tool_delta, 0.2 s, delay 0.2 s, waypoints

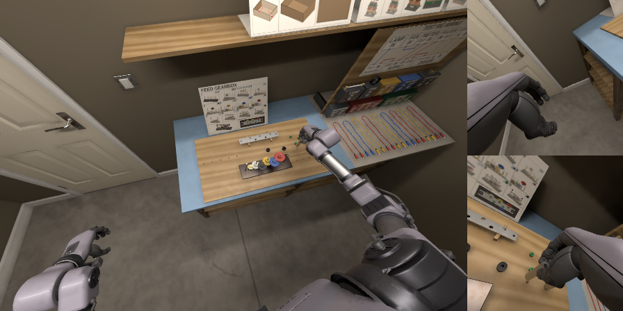R 387 737 498, 0 100 9, -1 -9 100, 8, tips 15 34 124, 21 57 125, 5 57 125, -12 41 59, -27 38 54. L -477 665 -10, 0 100 0, 49 0 -87, 44, tips 15 -18 124, 23 -76 126, 5 -76 125, -13 -76 122, -34 -77 109. Base. Head -29 62. Camera 871, 0 88 47, 100 0 0

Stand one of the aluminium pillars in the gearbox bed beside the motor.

R570474457501501486492t502519493i499490496m500491496r500501498l500501498 L500500500500500500501t500501500i500500500m500500500r500500500l500499500 B500501500 E500499
